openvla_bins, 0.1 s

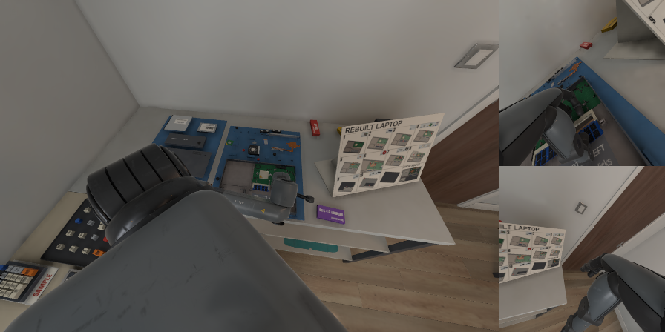R 555 45 251, 0 58 82, 74 -55 39, 96, tips 17 -13 122, 29 106 123, 6 107 125, -18 107 121. L 136 103 711, 1 57 82, -14 81 -57, 18, tips 18 -23 107, 26 -71 109, 6 -44 74, -13 -40 66. Base. Head 48 55. Camera 661, 0 -58 -82

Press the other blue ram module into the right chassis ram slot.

128 128 128 128 128 128 255 128 128 128 128 128 128 128 128 128 128 128 128 128 127 129 128 128 128 46 128 127 128 128 130 127 128 128 128 128 128 128 128 128 128 128 128
